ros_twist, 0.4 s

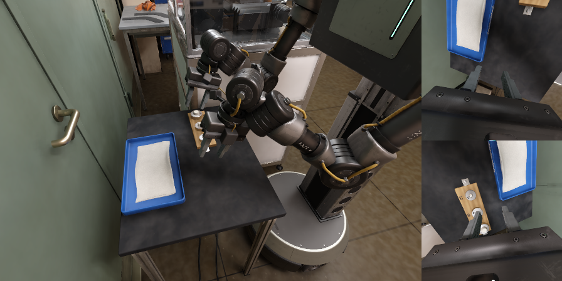R 520 -188 172, 34 1 -94, 94 -3 34, 45. L 524 55 171, 34 -6 -94, -94 1 -34, 45. Base. Camera 627 432 594, -19 -70 -69, -97 26 0

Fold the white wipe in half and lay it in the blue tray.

finished: true
